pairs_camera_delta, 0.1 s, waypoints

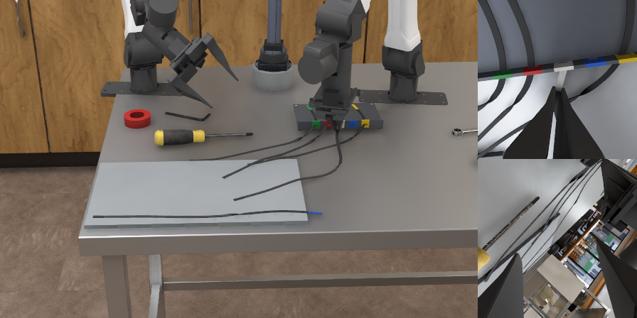R -37 -143 1651, 71 67 -24, 69 -73 0, 75. L 204 -69 1641, 1 88 47, 95 14 -28, 6. Camera 754, -1 -88 -48

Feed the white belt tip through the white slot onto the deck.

R: position x=+0 y=+0 z=+0 | L: position x=+4 y=+0 z=-1 rotation rx=-0.8 ry=-10.2 rz=-5.7 grip=-2
